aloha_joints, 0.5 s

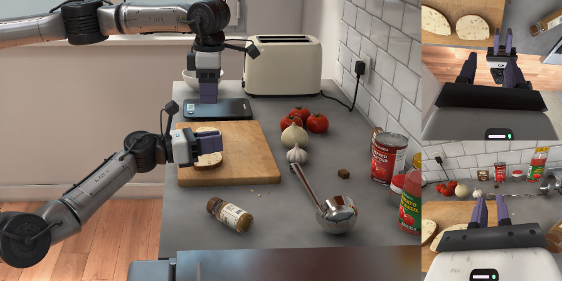R joints 39 -6 -42 73 -56 -43 -114, 700 52 1027, 100 5 7, 4 -100 9, 20. L joints 96 8 -88 45 -87 96 -153, 688 82 1133, 0 0 -100, -17 -98 0, 54. Torso joints 368. Base. Camera 540 -1011 1516, 13 90 -41, 99 -14 0
[1.681, 0.136, -1.535, 0.786, -1.526, 1.682, -2.662, 0.57, 0.679, -0.111, -0.737, 1.277, -0.984, -0.744, -1.997, 0.21, 0.368, 0.000, 0.000, 0.000]

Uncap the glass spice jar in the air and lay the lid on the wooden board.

[1.705, 0.219, -1.526, 0.858, -1.516, 1.711, -2.670, 0.57, 0.802, 0.245, -0.927, 1.346, -1.004, -0.163, -2.009, 0.75, 0.368, 0.000, 0.000, 0.000]
